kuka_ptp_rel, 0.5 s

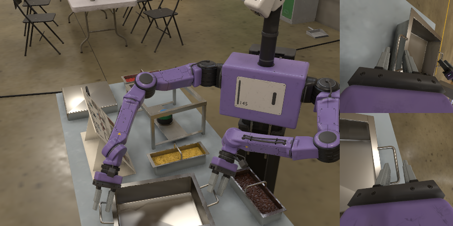R joints 94 51 60 64 91 29 -37, 726 -421 116, 68 6 -73, 52 -74 42, 36. L joints 79 13 79 107 3 97 119, 485 -68 111, 67 -11 -74, 49 -68 54, 36. Torso joints 734. Base. Camera 1486 191 1092, -78 -34 -52, -39 92 -2

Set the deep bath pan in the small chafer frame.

R: PTP_REL {A1 -1.40, A2 -1.33, A3 0.86, A4 -2.28, A5 1.52, A6 -0.13, A7 -1.68}
L: PTP_REL {A1 -0.44, A2 -0.31, A3 -0.04, A4 -0.96, A5 -0.03, A6 -0.68, A7 0.01}
